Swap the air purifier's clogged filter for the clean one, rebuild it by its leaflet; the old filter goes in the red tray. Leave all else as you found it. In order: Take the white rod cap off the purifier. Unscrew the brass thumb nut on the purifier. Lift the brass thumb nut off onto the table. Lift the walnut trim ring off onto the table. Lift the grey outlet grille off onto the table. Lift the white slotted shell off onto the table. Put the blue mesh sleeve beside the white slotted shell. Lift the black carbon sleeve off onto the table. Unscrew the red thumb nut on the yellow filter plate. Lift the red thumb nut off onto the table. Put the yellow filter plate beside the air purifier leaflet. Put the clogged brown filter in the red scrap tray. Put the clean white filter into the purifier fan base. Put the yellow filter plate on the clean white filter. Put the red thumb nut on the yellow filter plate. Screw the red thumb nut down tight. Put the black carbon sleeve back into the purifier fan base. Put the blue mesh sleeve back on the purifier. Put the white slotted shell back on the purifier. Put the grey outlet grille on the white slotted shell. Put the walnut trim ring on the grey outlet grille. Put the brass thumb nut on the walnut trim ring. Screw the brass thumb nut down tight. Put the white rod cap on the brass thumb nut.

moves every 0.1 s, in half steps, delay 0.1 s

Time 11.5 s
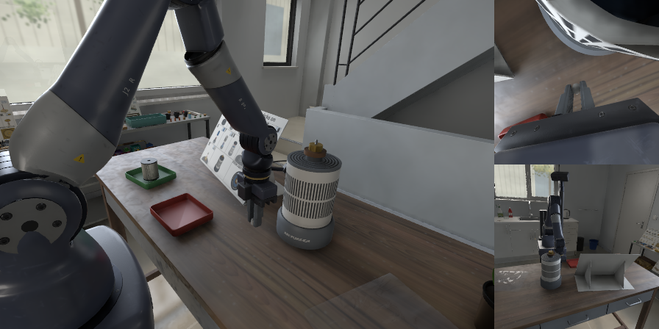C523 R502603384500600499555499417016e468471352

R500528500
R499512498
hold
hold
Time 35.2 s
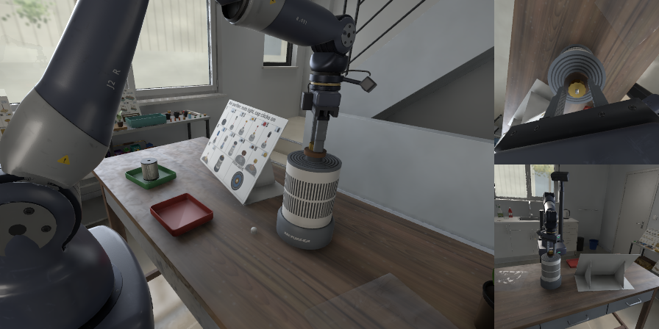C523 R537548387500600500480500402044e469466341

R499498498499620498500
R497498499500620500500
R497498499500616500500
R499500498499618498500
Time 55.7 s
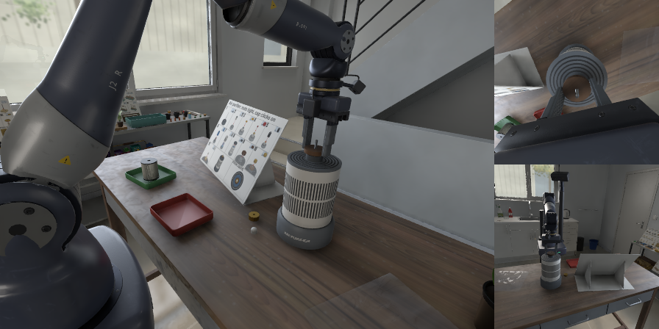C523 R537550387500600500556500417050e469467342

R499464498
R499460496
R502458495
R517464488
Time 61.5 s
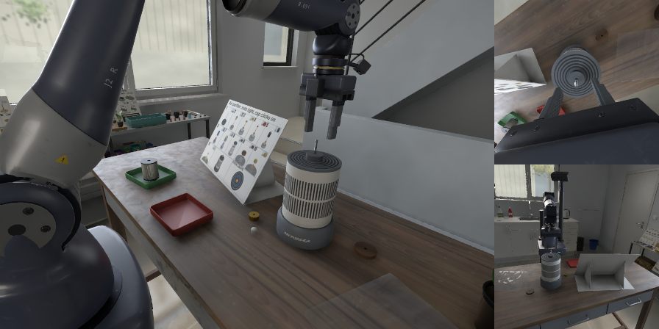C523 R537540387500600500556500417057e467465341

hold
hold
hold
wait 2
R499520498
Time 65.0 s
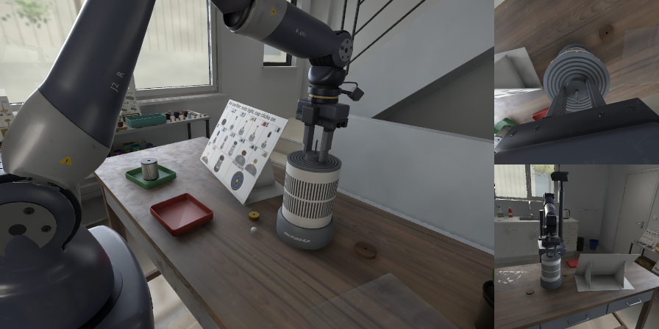C523 R537554387500600500556500417039e470468342

R499462498
R499456498
R497454499
R497454499
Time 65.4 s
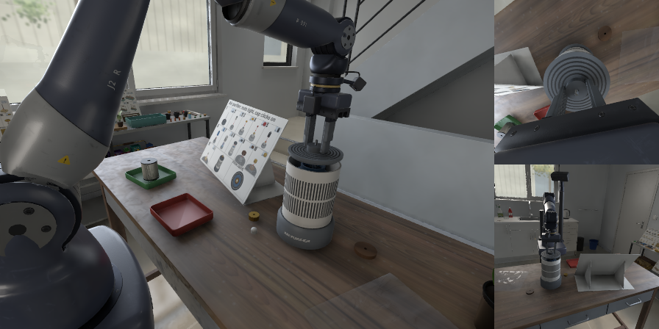C523 R537548387500600500556500417039e469466341

R499452498
R496452495
R484458478
R468466456
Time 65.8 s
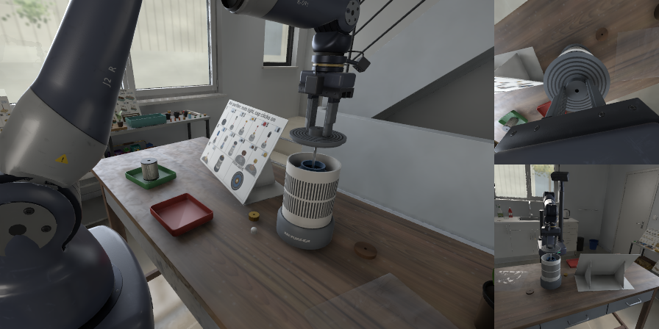C523 R537538387500600500556500417039e467465340

R452482430
R441502417
R438524414
R442540419
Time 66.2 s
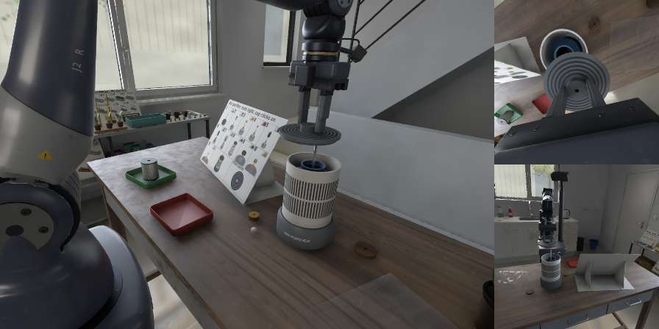C523 R527534374500600500556500417039e456458331

R449560429
R456576441
R467590454
R474598462
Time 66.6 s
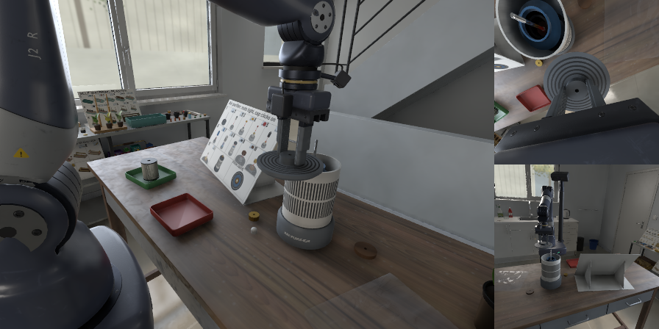C523 R516547358500600500556500417039e447454323

R479600469
R482600474
R487604481
R492606490
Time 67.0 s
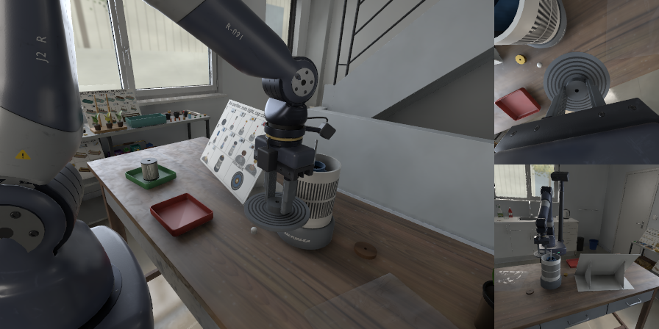C523 R511572351500600500556500417039e456457326

R496606495
R499604498
R499590498
R497576499
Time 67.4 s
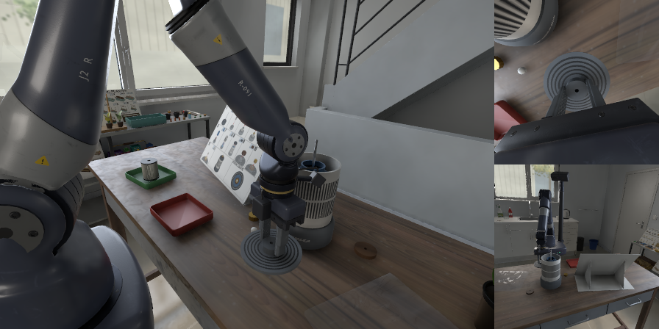C523 R510593350500600500555500417039e468463331

R497550499
R500528500
R500512500
hold
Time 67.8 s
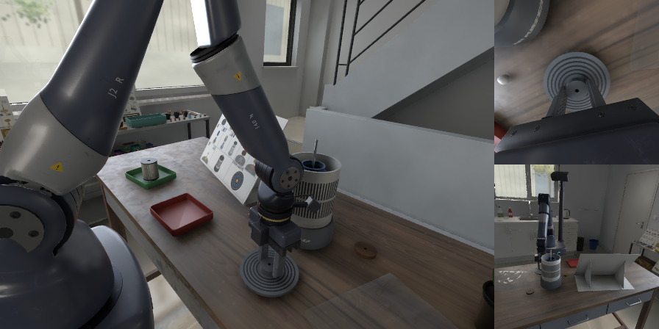C523 R510605350500600500555500417039e477470335

hold
R499502498500500500518
R499500498
hold
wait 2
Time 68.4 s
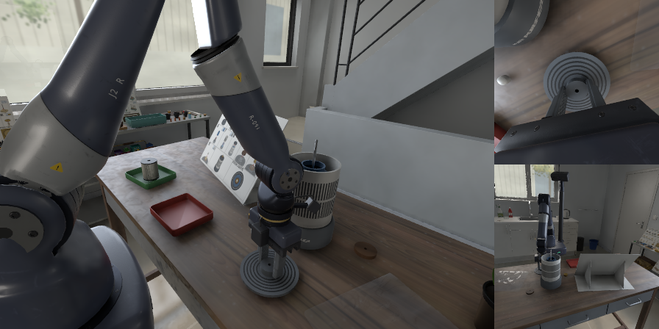C523 R510605350500600500556500417039e477470335

hold
hold
hold
hold
R500474500
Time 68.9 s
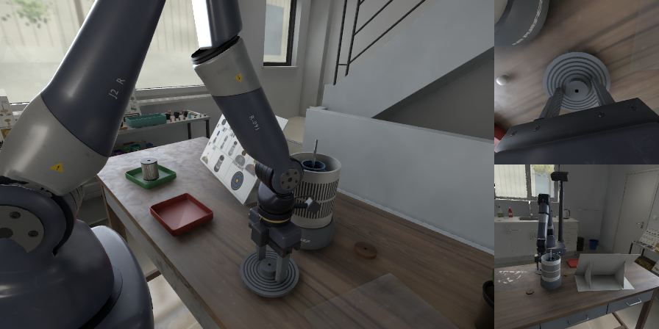C523 R510605350500600500556500417057e477470335

R503446501500500500469
R513422506
R526408514
R538404518
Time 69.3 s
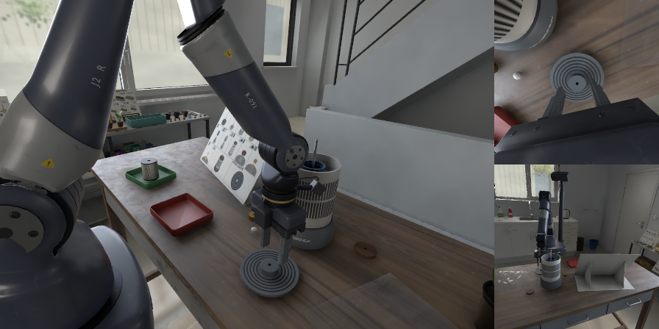C523 R512593351500600500556500417043e470465332

R543406521
R543404519
R539404516
R540404518
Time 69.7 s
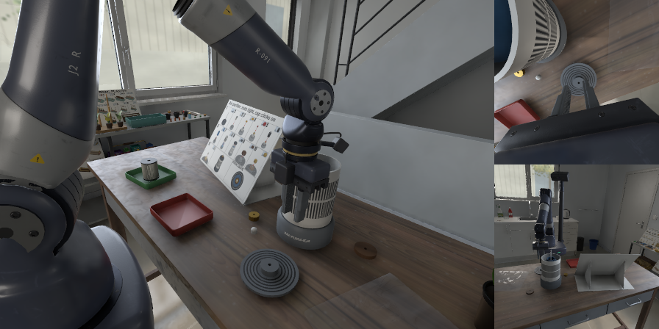C523 R521572355500600500556500417026e462460329

R546404522
R554418532
R560438545
R567464557
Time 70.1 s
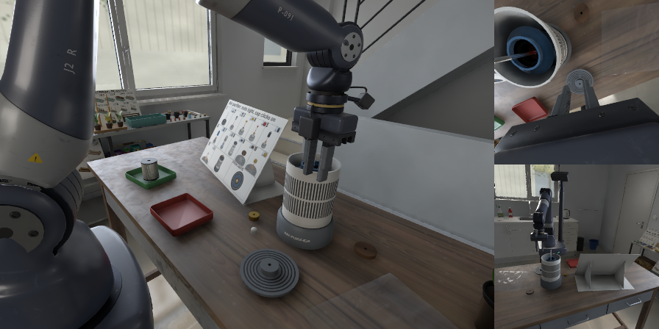C523 R532552361500600500556500417026e460459328

R566486560
R551498550
R533502533
R514502514
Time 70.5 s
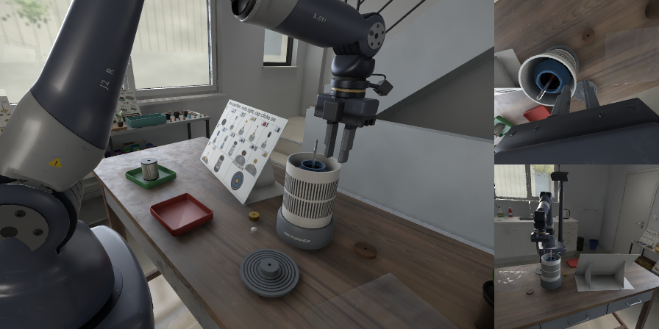C523 R545549374499600499556500417026e472467337

R503500503
hold
hold
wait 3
R499520498
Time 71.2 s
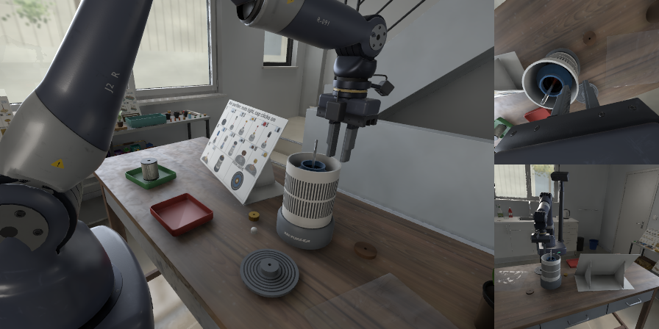C523 R545550374500600500556500417026e473467337

R499540498
R499550498
R499546498
R499536498
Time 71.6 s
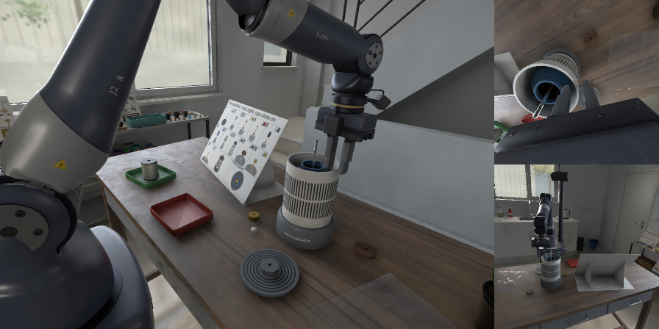C523 R546558374500600500556500417026e475469338

R499522498
R497510499
hold
hold
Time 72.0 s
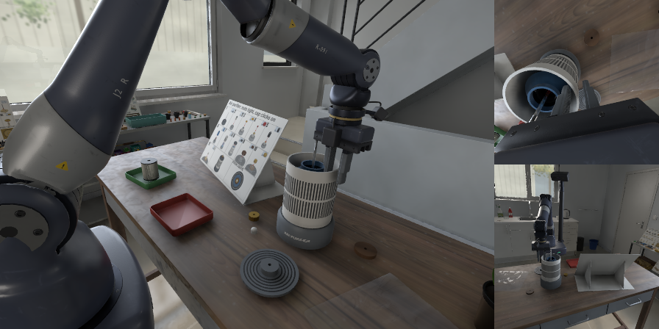C523 R545563374500600500556500417026e476470339

R499498498500500500474
hold
hold
hold
hold
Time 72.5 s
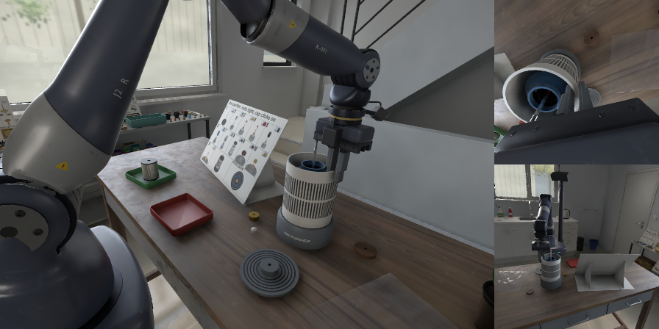C523 R546563374500600500556500417007e476470339

hold
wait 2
R499488498
R499476498
R497458499
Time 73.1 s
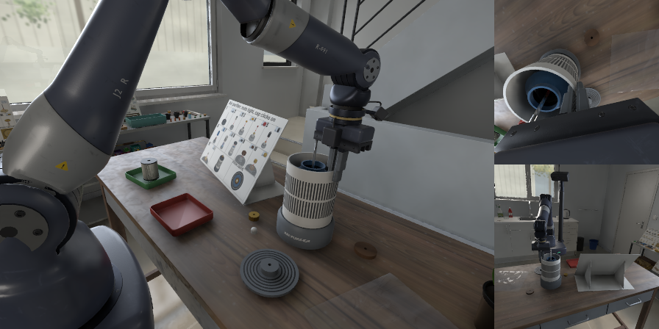C523 R546562374499600500556500417004e476470338

R497444499
R497430499502500499500
R499420498
R499414498
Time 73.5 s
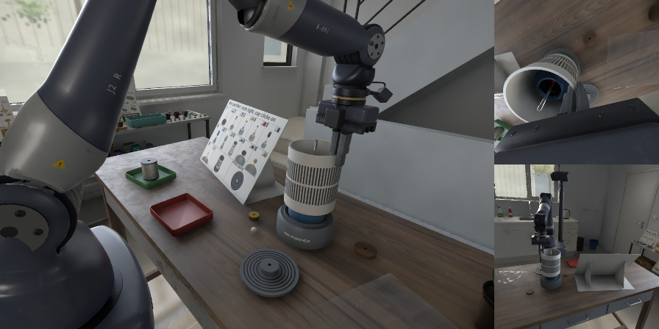C523 R545551374500600500556500417004e473467337

R497416499
R497416499
R499414498
R499416498
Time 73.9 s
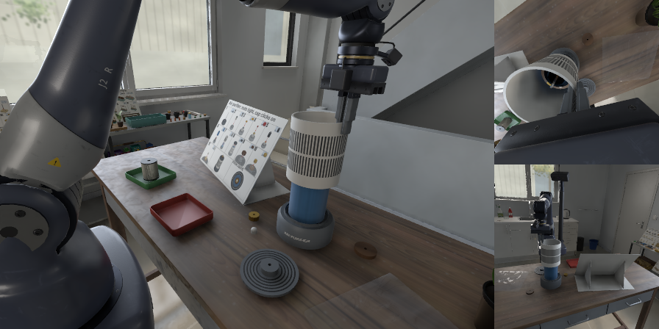C523 R545533374500600500556500417004e470465335

R499418498
R497418499
R501420497500502500500
R517436481500508500500
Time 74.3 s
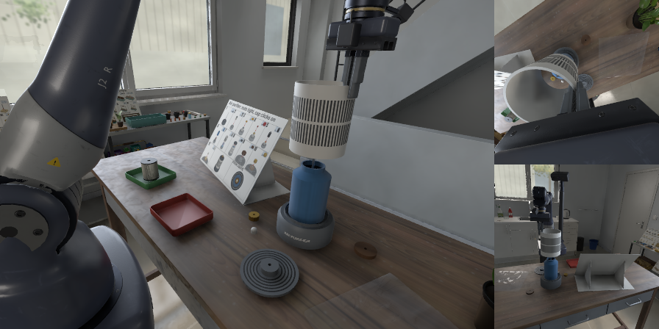C523 R545515374500600500556500417004e470465335

R534458463500516500500
R550486444500528500500
R564508439502538499500
R566536458502542499500
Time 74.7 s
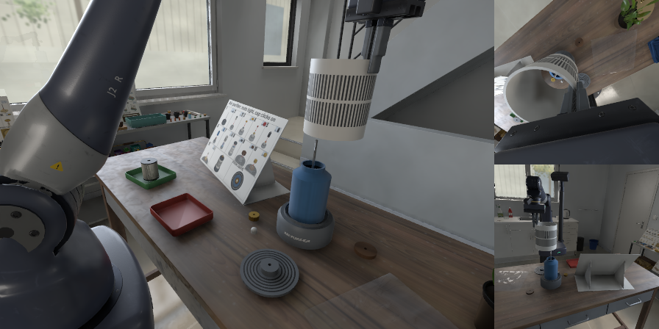C523 R554506365500600499542500409004e480472334

R557558486500542500500
R545576518500542500500
R534584541500544500500
R524588551500544500500
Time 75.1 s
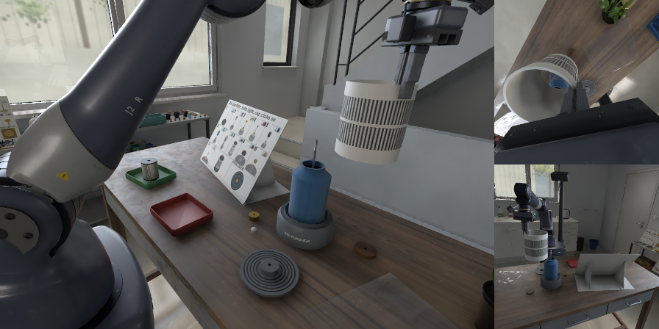C523 R565517363500600500515500401004e488478335

R520590552502544499500
R517592549502546499500
R515594543502546499500
R514594540502544499500
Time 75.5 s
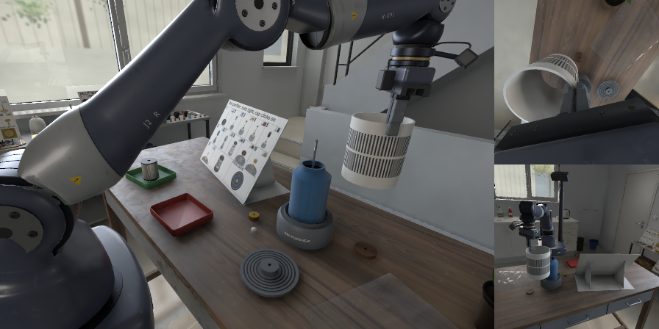C523 R571538374499600499480499402004e493486342

R511598537502546499500
R509600531500546500500
R507598527500542500500
R505590520501530497500
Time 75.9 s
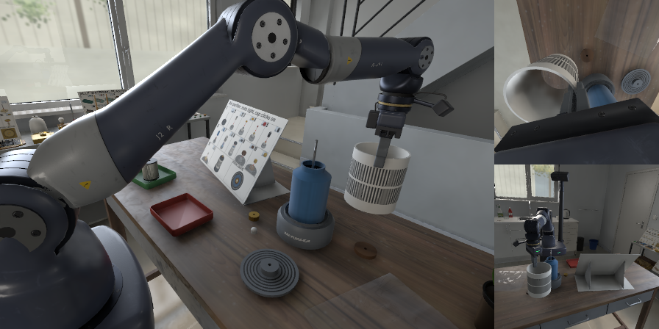C523 R574559382499600500448499415004e497495346

R504572511501518497500
R501546504
R500528500
R497510499
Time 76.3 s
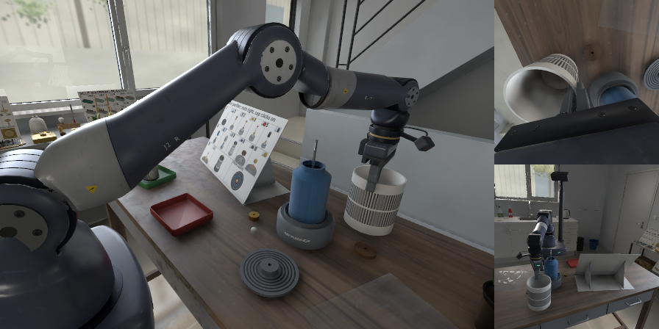C523 R575576386500600499435499424004e500501349

hold
hold
R499500498498500501522
hold
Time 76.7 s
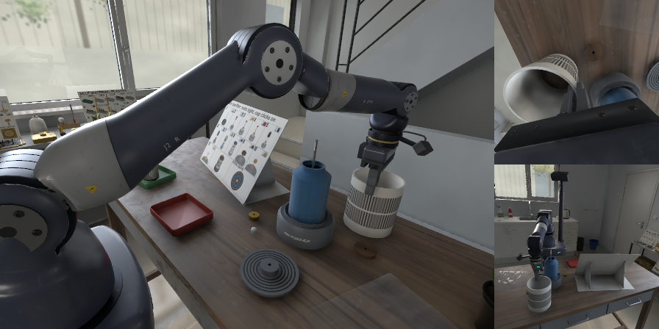C523 R575578386500600500435500424004e500501349

R497500499500500500500
hold
hold
hold
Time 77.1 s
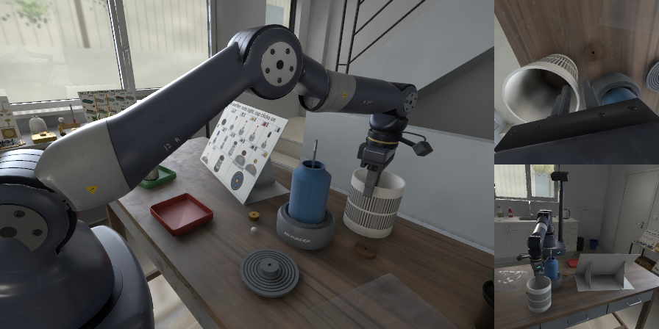C523 R574578386500600500435500424026e500501349

R499476498
R497454499500498500540
R492444501503484501540
R484450503504468505540
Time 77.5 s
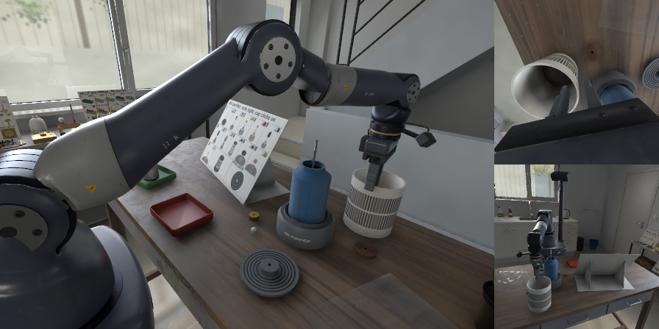C523 R574572386500600500437500423035e499500349

R477460506505452507535
R469470509503440509500
R463476509504436511500
R463480509502436512500
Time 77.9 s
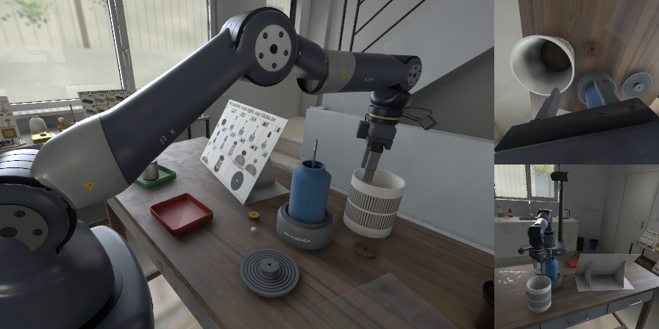C523 R569564388494600502470500405071e497497348

R461482510500436513500
R461484510500436513500
R462484507498436511500
R464482506498436511500
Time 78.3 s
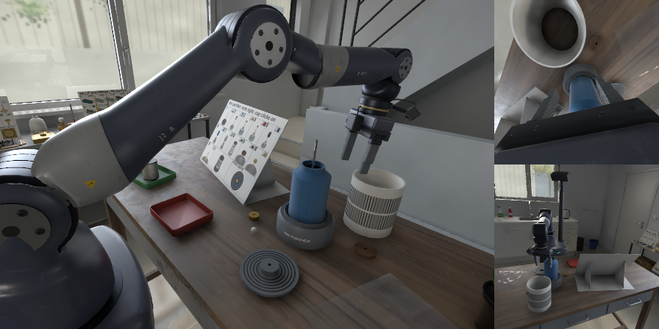C523 R561560390485599497519500402074e496496350

R463482509495436510500
R464482506495436510500
R464480506493434511500
R468480505493436509500
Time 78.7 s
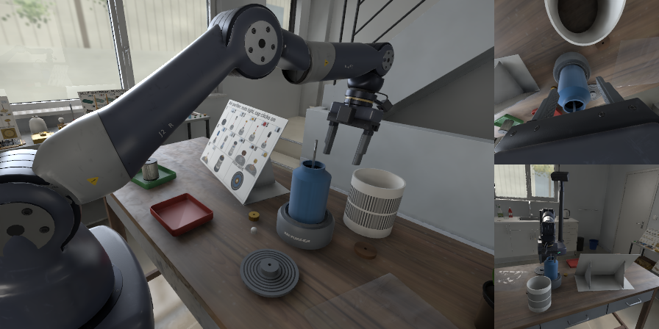C523 R553557392482597485563500422074e493495354

R468480507492436507500
R468480505491436505500
R467482503489436504500
R467484503489436504500
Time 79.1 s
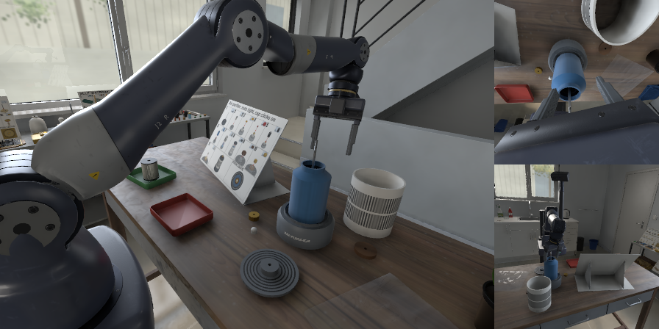C523 R547553393488595471592500461074e487491358

R468486505488436502500
R468486505490436501500
R469486502489436500500
R468488501489436498500
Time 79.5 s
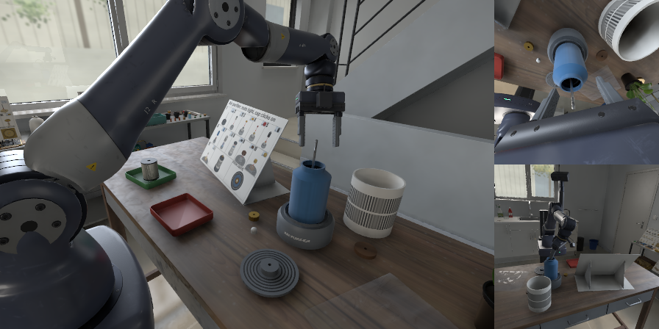C523 R540550395504592461600500509074e478483360

R469490502490438497500
R471492502490442497500
R473494501495462498500
R475494500497480499500
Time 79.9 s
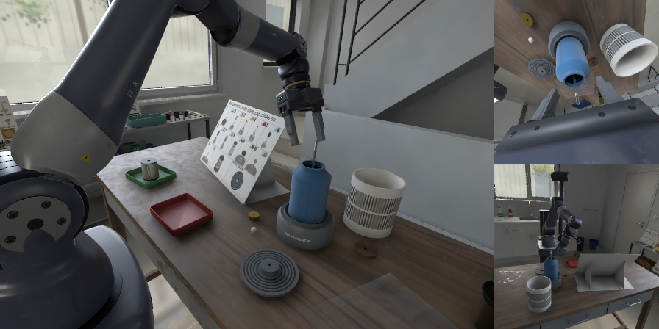C523 R533548395524589460586500551074e467473358

R485496499
R493498498500498500500
hold
hold
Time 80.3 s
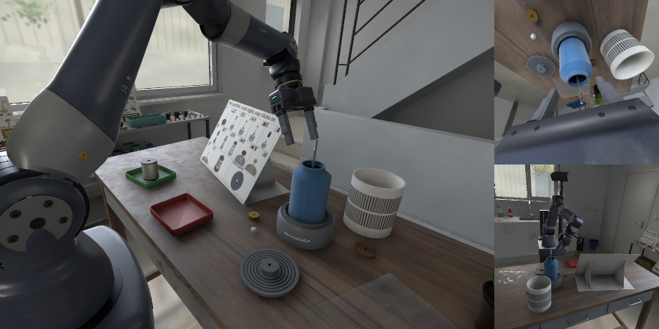C523 R531548396526588461583500556074e463471356

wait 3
R506512487
R515526478
R520536467
R520538466
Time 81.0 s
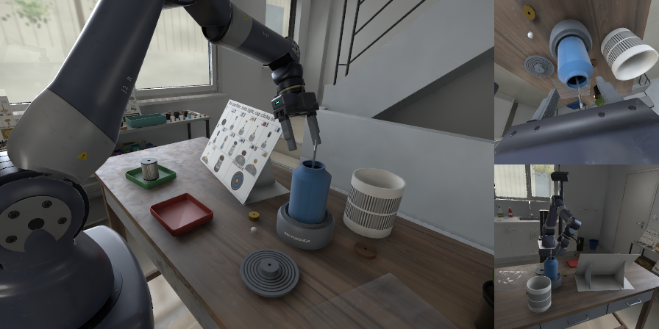C523 R533552393526588461583500556074e464471356

R518534468
R516528473
R510522480
R505514485
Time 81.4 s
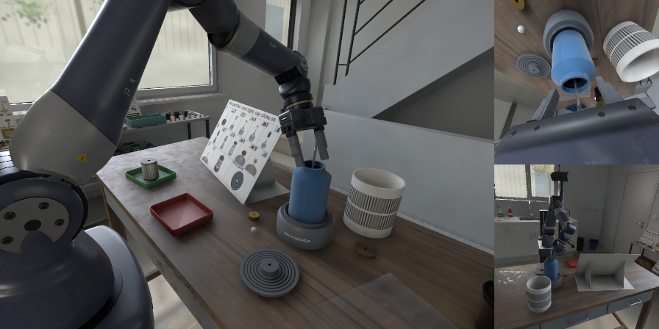C523 R537559387526588461583500556074e467472354

R504506492
hold
hold
R499498498500500500493
hold
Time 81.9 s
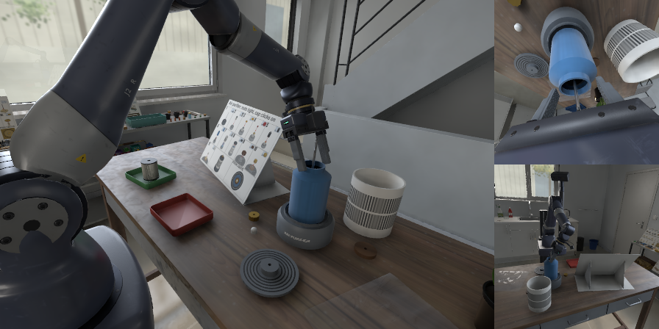C523 R538560386526588461583500556074e468472354

R499498498500500500493
hold
R497498499500500500493
hold
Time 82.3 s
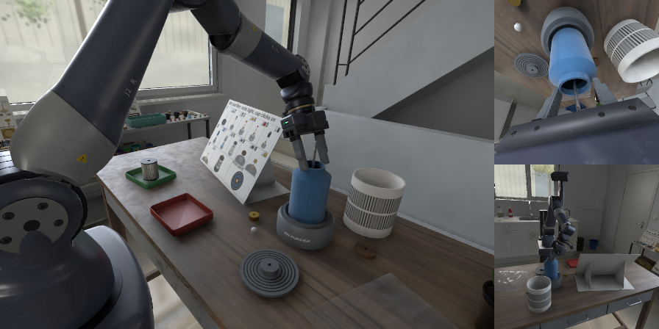C523 R538560386526588461583500556062e468472354

R499498498500500500493
hold
hold
hold
R499488496
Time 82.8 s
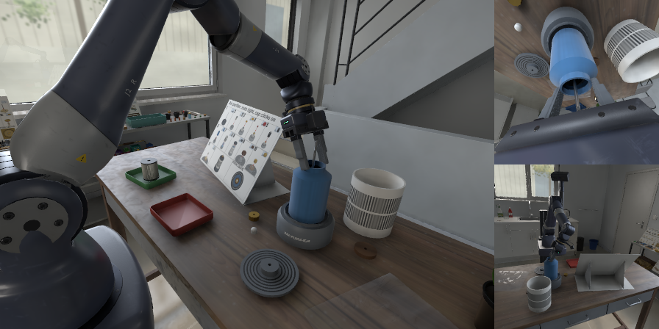C523 R538560386526588461583500556057e468472354

R499476496
R499460498
R497448499
R497432499
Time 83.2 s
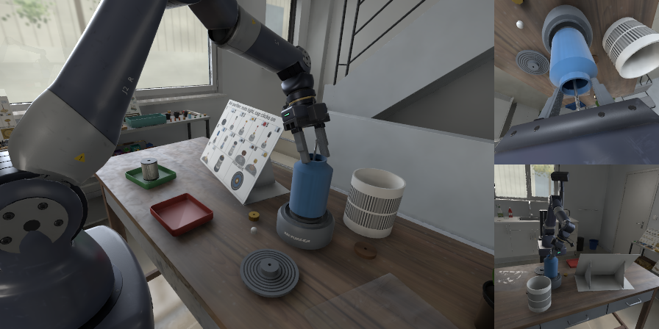C523 R538554386526588461583500556057e467471353

R499420496
R499416496
R499416498
R499416498
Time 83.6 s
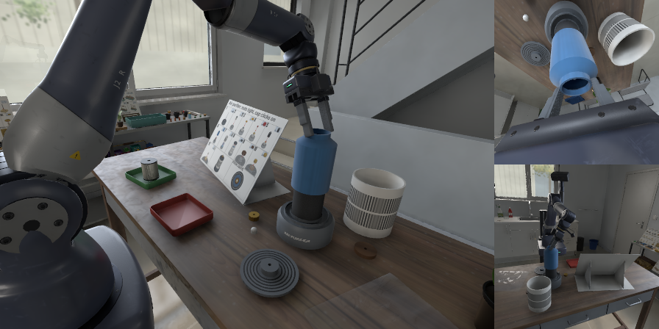C523 R537537386526588461583500556057e464468350

R499416498
R499416498
R499418496
R499416496
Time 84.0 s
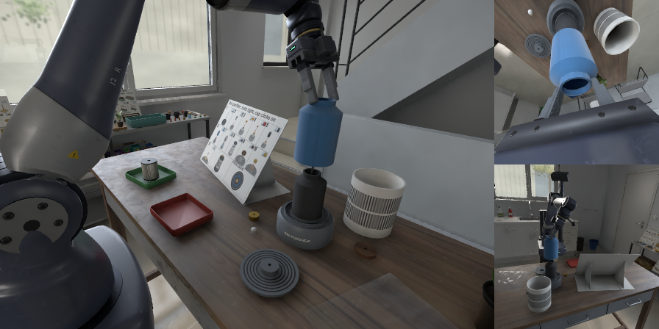C523 R537519386526588461583500556057e462466349

R502420493
R515440482
R530464464500498500500
R548492445500494500500
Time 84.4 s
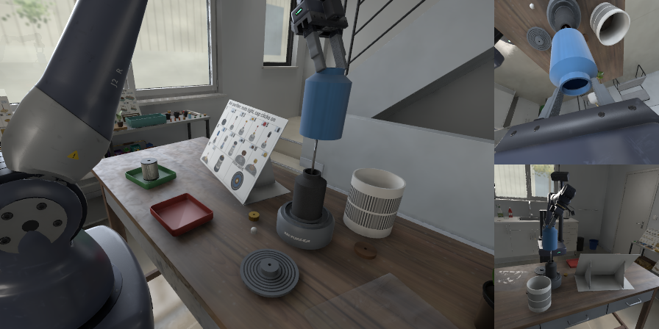C523 R540504384526588461583500556057e463467349

R563514431500490500500
R569536431500490500500
R568550440502490499500
R566560453499490498500
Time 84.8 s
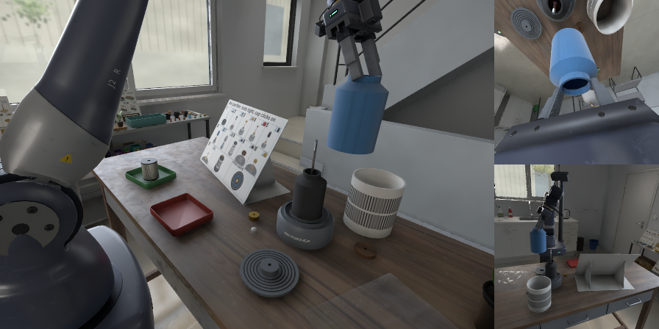C523 R553509370528588463579501562057e467466343

R567568462499490498500
R568576470500490500500
R566578477500490500500
R562578484500490500500
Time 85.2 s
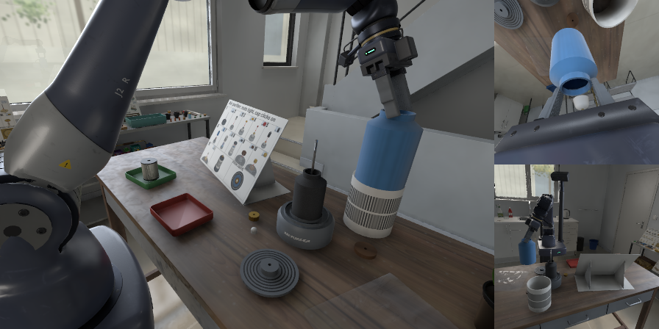C523 R568525362531588465574501567057e475470341

R562578491501490497500
R564580496501490497500
R563580499500490500500
R562584501500490500500
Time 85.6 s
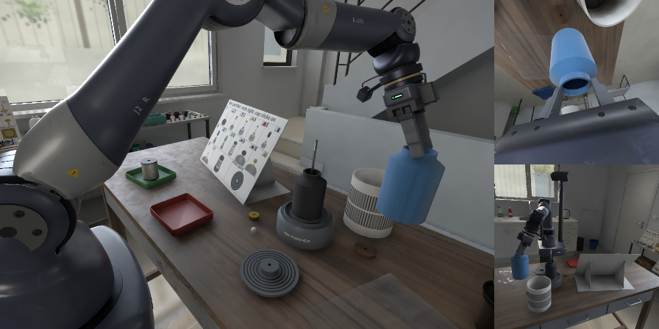C523 R583543361534588467569500572057e485479342

R560584502502488499500
R554586504501488497500
R548586504499490498500
R535578503
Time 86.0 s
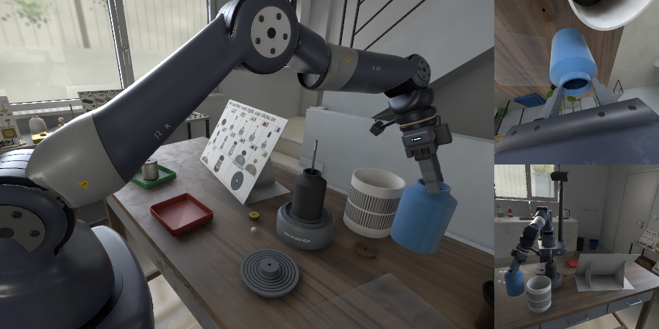C523 R595562361536588470563500578057e496492344

R520566502
R506544500502498499500
R498526501
R497510499
